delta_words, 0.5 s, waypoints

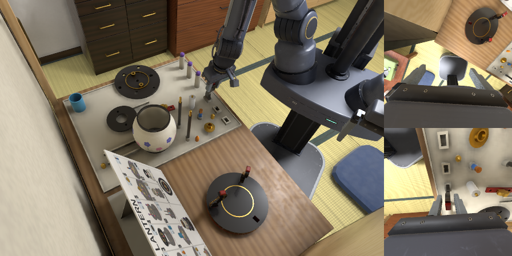R 130 765 747, -11 98 18, -85 0 -53, 29. L 445 522 334, 0 100 0, -83 0 55, 110. Base. Camera 861, 5 81 58, 100 -7 0

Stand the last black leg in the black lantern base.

R right 0 tipaway 0 close 29 B500500500
